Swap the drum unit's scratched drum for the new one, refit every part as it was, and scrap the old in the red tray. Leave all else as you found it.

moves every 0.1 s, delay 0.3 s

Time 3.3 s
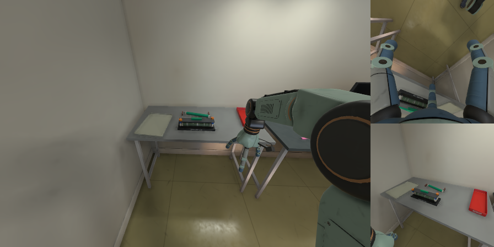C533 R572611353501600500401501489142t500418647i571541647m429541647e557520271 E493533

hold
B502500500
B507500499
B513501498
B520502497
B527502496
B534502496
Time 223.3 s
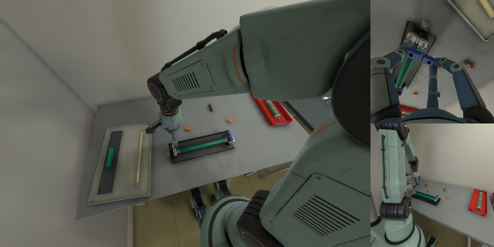C556 R489614317500600501477499597037t500439648i507506647m494506646e542505266 E486556

hold
hold
R500501500499502500500
R501503498500504500500
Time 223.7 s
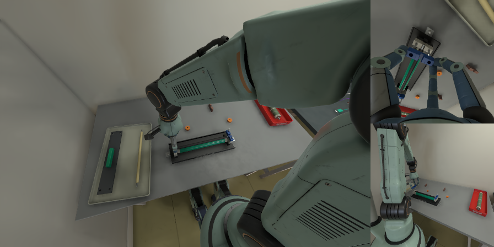C556 R489616314500600500477500597037t500439648i507506647m494506646e543505265 E486556

R501506498
R501508499
R500510501
R500511501
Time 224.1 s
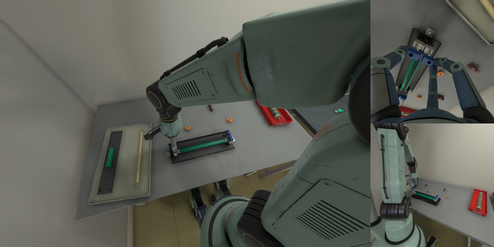C556 R489617313500600500481500598037t500439648i507506647m494506646e543505265 E486556

R500511500
R500512500
R500514500
R500514500
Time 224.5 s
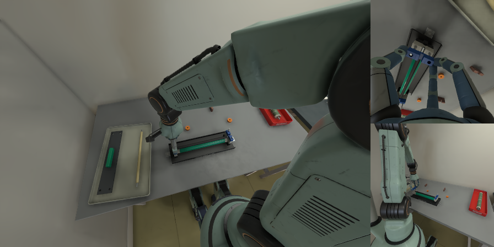C556 R489621313500600500481500598037t500439648i507506647m494506646e541506266 E486556

R500508500
R500502500
hold
hold
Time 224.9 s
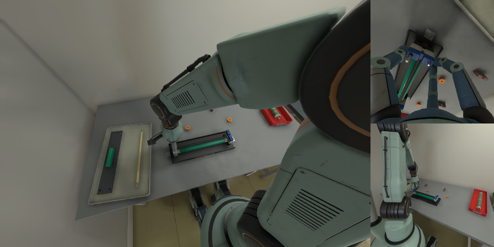C556 R489627313500600500481500598037t500439648i507506647m494506646e539507269 E486556

Rt500491499i503502500m497502500
Rt500489498
hold
Rt500492498i503502500m497502500
Rt500497500i503501500m496501500
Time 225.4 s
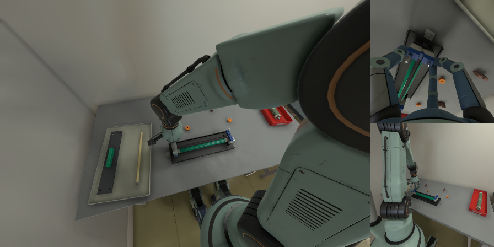C556 R489627313500600500480500598040t500436647i508506647m493507646e539507269 E486556

Rt500499501i504501500
Rt500500501i504501500m496500500
Rt500499501i504501500m496501500
Rt500497500i503501500
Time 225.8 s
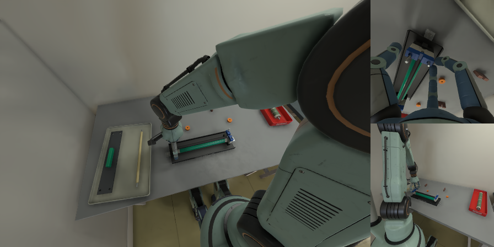C556 R489627313500600500480500598052t500426646i512508647m489508646e538507269 E486556

Rt500498500i503501500m497501500
Ri503502500m496502500
Ri503502500m496502500
R500499500i503502500m496502500
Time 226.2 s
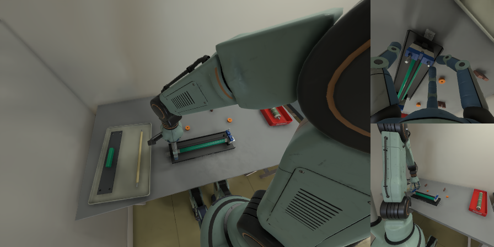C556 R489627313500600500480500598058t500425647i516509647m485509646e539507269 E486556

R500491500i504502500m495502501
R500482500i504502500m495502501
R500477499
R500479499i502501500m498501500
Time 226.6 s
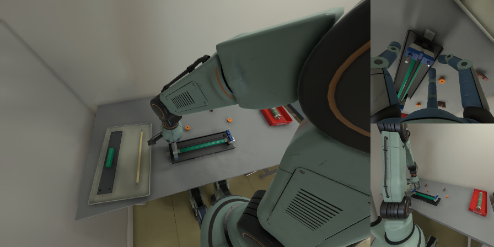C556 R489626313500600500480500598064t500425647i519511647m481511646e539507269 E486556

R500487500
hold
hold
hold
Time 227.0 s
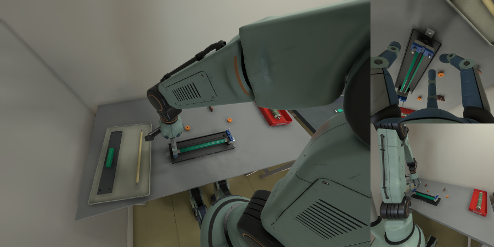C556 R489617313500600500480500598069t500425647i522513647m477513647e542505265 E486556

R493500497500493500500t500523500i505503486m495503486
R485500494500485500500
R481501492500482500500t500520499m496503488
R481503492500482500500t500512499i497498496m503498496
R481503492500481500500t500511498m506497499
